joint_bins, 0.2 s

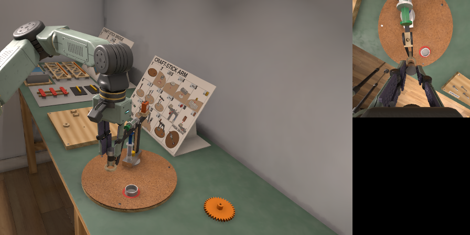R joints -38 110 68 129 61 93 68, 505 -182 139, 0 -1 -100, 28 -96 1, 25. Torso joints 608. Base. Camera 82 -665 560, 74 51 -44, 61 -78 13

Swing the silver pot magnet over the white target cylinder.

128 128 129 129 129 127 128 37 128 128 128 128
